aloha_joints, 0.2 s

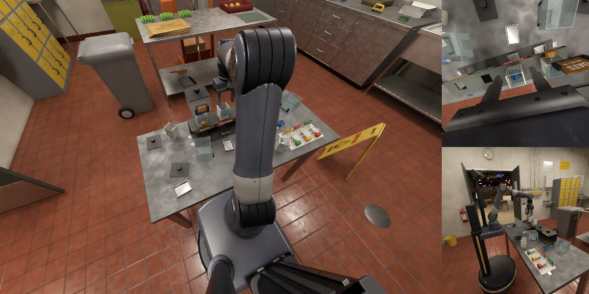R joints 16 32 72 0 75 -16, 530 -130 281, 0 0 -100, -2 100 0, 61. Torso joints 558. Base. Head -24 56. Camera 6 124 751, 51 -22 -83, -40 -92 0
[0.271, 0.560, 1.262, 0.003, 1.315, -0.287, 0.56, 0.558, 0.000, 0.000, 0.000, -0.411, 0.981]

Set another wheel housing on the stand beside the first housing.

[0.210, 0.421, 1.384, 0.004, 1.336, -0.156, 0.71, 0.558, 0.000, 0.000, 0.000, -0.410, 0.980]
